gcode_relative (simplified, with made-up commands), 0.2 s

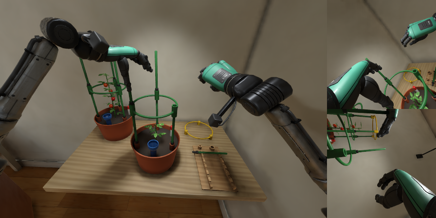R 592 -210 448, 84 -32 -44, 53 63 57, 20, tips 15 29 124, 24 64 125, 7 64 125, -10 40 66, -21 39 60. L 592 47 469, 36 -31 -88, -62 63 -47, 95, tips 15 9 124, 21 -101 126, 4 -102 125, -13 -103 122, -28 -101 104. Base. Head -4 19. Camera 171 -7 574, 87 -7 -48, -7 -100 1

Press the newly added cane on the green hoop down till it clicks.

T1 G91 G1 X5.4 Y-33.8 Z-34.0 A6.8 B2.2 C-2.8 S20.1
T2 G91 G1 X-0.8 Y0.4 Z12.8 A0.0 B0.0 C0.0 S95.0
